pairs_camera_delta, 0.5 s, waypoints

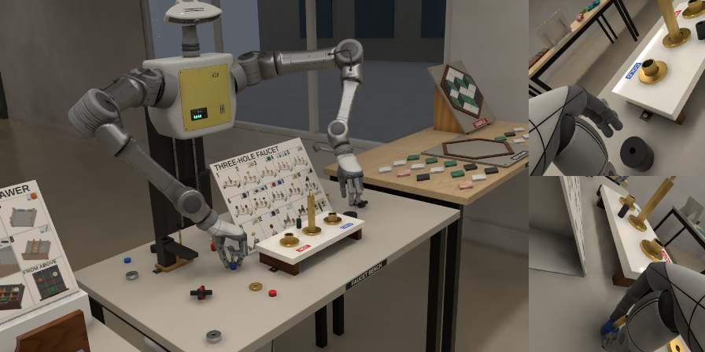R -90 248 1540, 6 95 30, 98 -11 18, 7, tips 16 34 135, 17 67 136, 7 47 80, -11 43 71. L 285 74 1813, 5 95 30, -31 -27 91, 61, tips 12 -12 134, 25 -90 135, 7 -90 135, -11 -43 71. Base. Camera 717, -6 -95 -30

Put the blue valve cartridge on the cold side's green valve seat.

R: position x=-1 y=-7 z=-2 grip=-7 thumb thumb_x=+1 thumb_y=+13 thumb_z=-5 index index_x=+2 index_y=-13 index_z=-5 middle middle_x=+0 middle_y=+0 middle_z=-4 ring ring_x=+0 ring_y=+0 ring_z=-5 | L: position x=+0 y=+0 z=+0 grip=+1 thumb thumb_x=+0 thumb_y=+0 thumb_z=+0 index index_x=+0 index_y=+1 index_z=+0 middle middle_x=+0 middle_y=+0 middle_z=+0 ring ring_x=+0 ring_y=+0 ring_z=+0 | base forward=+0 left=+0 turn_left=+0.0
